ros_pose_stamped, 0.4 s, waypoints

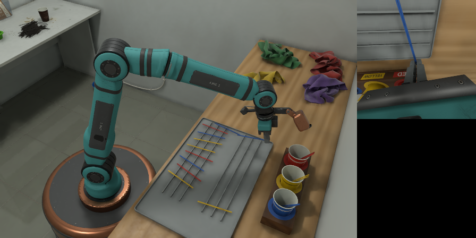R 552 552 67, 20 14 -97, -57 82 0, 5. Camera 1030 -277 977, -59 46 -67, 61 79 0
pose: {position: {x: 0.5516, y: 0.5520, z: 0.0670}, orientation: {x: -0.299, y: 0.947, z: 0.035, w: 0.116}}
gripper: {position: 0.0047}

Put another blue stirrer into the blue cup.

pose: {position: {x: 0.6122, y: 0.5065, z: 0.1292}, orientation: {x: -0.222, y: 0.939, z: 0.057, w: 0.254}}
gripper: {position: 0.0067}
